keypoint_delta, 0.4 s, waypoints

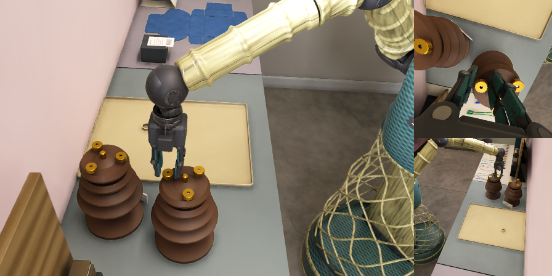R -60 694 633, -1 100 -1, 100 1 -7, 35. Base. Camera 1765, 3 69 73, 100 -5 0

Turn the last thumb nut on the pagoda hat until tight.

R491502498503501468500500534 B500500500
